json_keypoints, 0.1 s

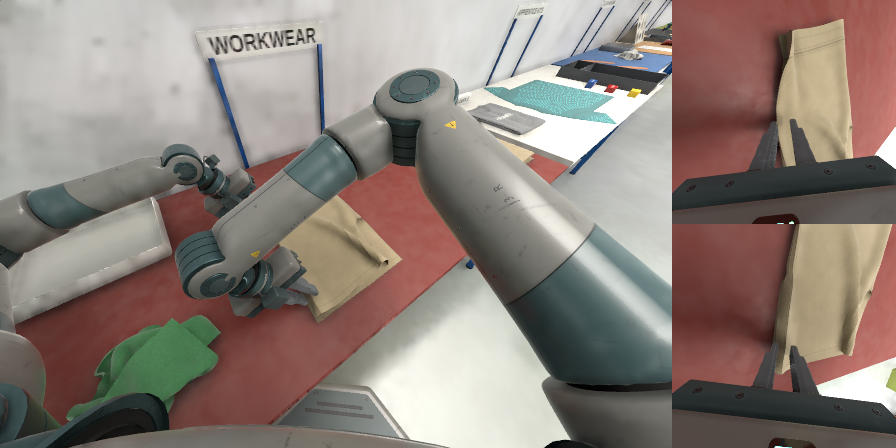R 357 93 39, 29 -37 -88, 53 -71 47, 22. L 587 248 38, 25 -46 -85, 41 -74 53, 23. Base. Head 5 47. Camera 134 10 521, 68 6 -73, 8 -100 0
{"right": {"points": [322.1, 137.5, 144.7, 345.5, 107.9, 28.8, 367.6, 78.3, 48.4]}, "left": {"points": [556.6, 303.2, 140.3, 595.9, 231.8, 49.7, 578.4, 263.4, 27.2]}, "base": [0.0, 0.0, 0.000], "head": [0.085, 0.819]}

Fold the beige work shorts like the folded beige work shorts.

{"right": {"points": [319.2, 141.2, 153.2, 342.6, 111.6, 37.4, 364.7, 82.0, 57.0]}, "left": {"points": [552.5, 308.7, 149.5, 591.8, 237.3, 58.9, 574.4, 268.9, 36.4]}, "base": [0.0, 0.2, 0.000]}
